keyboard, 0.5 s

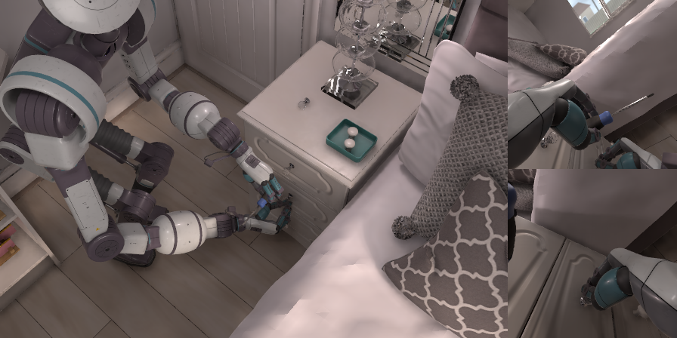R 72 1662 985, 67 1 75, 72 26 -64, 0, tips 40 56 147, 34 66 156, 9 62 154. L 7 1488 925, 31 94 -16, -72 34 60, 25, tips 21 -33 153, 33 -77 154, 9 -80 154. Base. Camera 2018, -2 82 57, 100 3 0

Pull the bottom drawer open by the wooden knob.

R> d1 f2 s8 thumb 0 3 -1 middle 0 -1 -1 L> f1 x15 B 0 0 0.1
